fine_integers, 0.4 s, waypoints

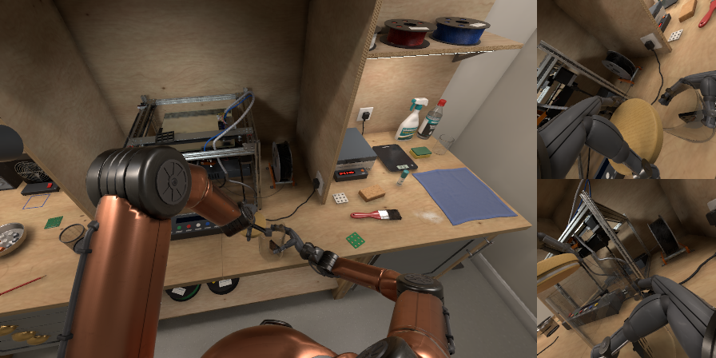R 499 -107 89, 14 99 -5, 99 -13 2, 81, tips 15 -19 99, 19 86 105, 5 85 106, -10 85 103. L 500 -29 198, 2 -1 -100, -95 30 -2, 81, tips 13 17 100, 18 -92 102, 3 -90 105, -10 -87 103. Camera 60 -13 871, 69 -11 -72, -16 -99 0
49855,-10722,8862,-13386,-11957,-12985,8060,1478,-1902,9933,1892,8601,10506,457,8531,10590,-978,8466,10342,49985,-2899,19823,-18541,25247,-205,8060,1282,1665,9959,1817,-9160,10171,346,-8996,10487,-1049,-8662,10288

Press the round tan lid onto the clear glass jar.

49793,-10723,8618,-13402,-11976,-12991,7748,789,504,10431,1696,6358,10799,551,7026,10590,-999,7791,10454,49548,-9609,19156,-16460,26710,-244,7989,1100,1011,10155,1751,-8226,10456,411,-8154,10580,-1037,-8433,10346
